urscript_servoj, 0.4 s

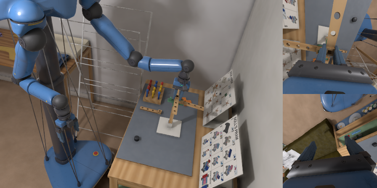R joints 8 -40 136 0 -88 0, 225 -236 973, 14 -2 -99, 14 99 0, 94. L joints 5 44 61 4 -109 101, 657 253 1089, -7 -8 -99, -96 -25 9, 25. Torso joints 835. Base. Camera 927 -877 2004, -32 71 -63, 88 46 7
servoj([0.1367, -0.6973, 2.3740, -0.0018, -1.5385, 0.0047]) # right
rq_move(0) # right
servoj([0.0915, 0.7704, 1.0615, 0.0751, -1.9109, 1.7616]) # left
rq_move(186) # left
set_torso([0.835])
set_base([0.000, 0.000, 0.0000])

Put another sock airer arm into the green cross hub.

servoj([0.1374, -0.6965, 2.3734, -0.0016, -1.5391, 0.0040]) # right
servoj([0.0900, 0.7640, 1.0253, 0.0716, -1.8687, 1.7589]) # left
rq_move(254) # left
